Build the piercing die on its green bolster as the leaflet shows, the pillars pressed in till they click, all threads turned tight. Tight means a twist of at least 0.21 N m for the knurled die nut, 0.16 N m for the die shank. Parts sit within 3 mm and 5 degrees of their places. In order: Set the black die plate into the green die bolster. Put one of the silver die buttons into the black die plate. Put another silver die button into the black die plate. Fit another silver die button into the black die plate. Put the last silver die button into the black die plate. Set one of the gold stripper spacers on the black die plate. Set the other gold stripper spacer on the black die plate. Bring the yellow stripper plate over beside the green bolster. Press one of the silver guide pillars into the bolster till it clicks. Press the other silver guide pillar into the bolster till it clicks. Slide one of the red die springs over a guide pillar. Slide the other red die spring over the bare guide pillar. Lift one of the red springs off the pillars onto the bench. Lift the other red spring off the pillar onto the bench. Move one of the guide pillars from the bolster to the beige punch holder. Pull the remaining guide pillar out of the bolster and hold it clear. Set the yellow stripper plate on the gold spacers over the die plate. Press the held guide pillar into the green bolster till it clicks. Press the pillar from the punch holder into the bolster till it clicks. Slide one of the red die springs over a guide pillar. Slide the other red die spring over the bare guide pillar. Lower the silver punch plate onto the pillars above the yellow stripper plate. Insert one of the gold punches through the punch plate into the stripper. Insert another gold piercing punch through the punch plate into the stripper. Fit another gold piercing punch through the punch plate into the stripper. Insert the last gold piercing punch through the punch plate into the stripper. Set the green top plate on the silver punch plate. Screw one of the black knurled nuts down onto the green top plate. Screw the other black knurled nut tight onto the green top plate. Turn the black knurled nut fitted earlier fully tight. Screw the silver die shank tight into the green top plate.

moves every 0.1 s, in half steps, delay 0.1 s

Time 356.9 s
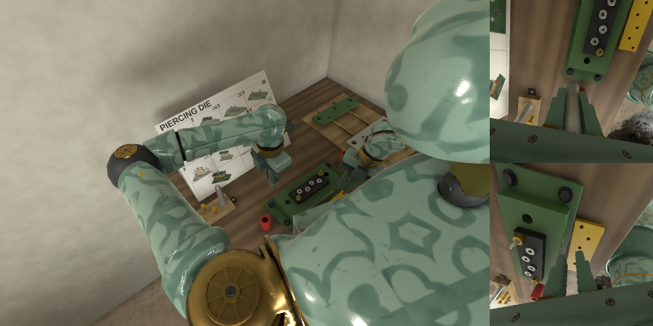C552 R551683354460591488583530454014e638603368 L497657352501600501557500418017e433593318

R479518482 L433534463
L452526472
L474514486
hold
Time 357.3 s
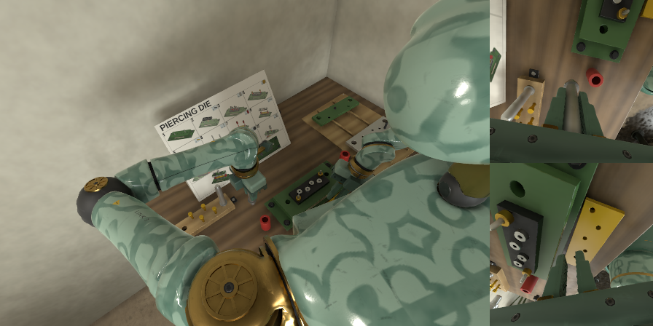C552 R545687350456588483585535460014e634607369 L482665345501600501557500418017e422597305

L500498500
hold
hold
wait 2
L502498500
